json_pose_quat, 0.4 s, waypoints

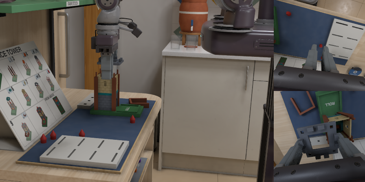R 491 -40 199, 0 0 -100, -3 100 0, 85. L 420 281 210, 0 0 -100, -5 100 0, 16. Base. Camera 112 1452 467, 18 -95 -25, -98 -19 2
{"right": {"position": [0.491, -0.040, 0.199], "rotation": [0.001, 0.014, -1.000, 0.002], "gripper": 0.085}, "left": {"position": [0.420, 0.281, 0.210], "rotation": [0.000, 0.027, -1.000, -0.001], "gripper": 0.016}, "base": [0.000, 0.000, 0.000]}

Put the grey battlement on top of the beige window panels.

{"right": {"position": [0.488, 0.019, 0.191], "rotation": [0.002, 0.020, -1.000, 0.002], "gripper": 0.067}, "left": {"position": [0.420, 0.282, 0.209]}}
